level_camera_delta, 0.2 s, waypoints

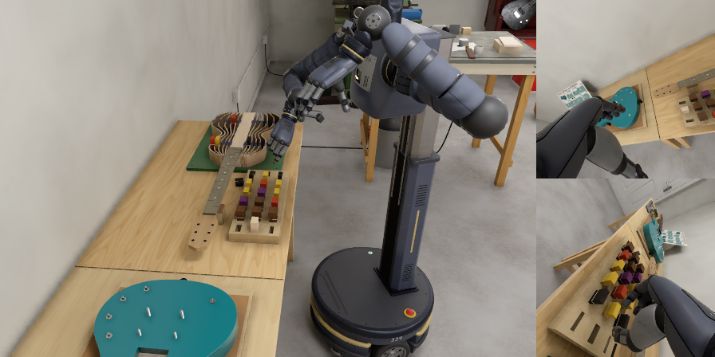R 7 762 1406, -43 90 6, -12 1 -99, 21, tips 15 22 124, 15 72 125, 7 43 75, -10 40 66, -21 39 60. L 117 414 987, 0 100 0, 97 0 23, 96, tips 15 12 123, 21 -106 124, 4 -106 125, -13 -107 122, -28 -104 102. Base. Camera 877, -2 52 85, 100 3 0

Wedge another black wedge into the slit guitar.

R512521471502499502501t500500500i500500500m500500500r500500500l500500500 L500500500 B500500500
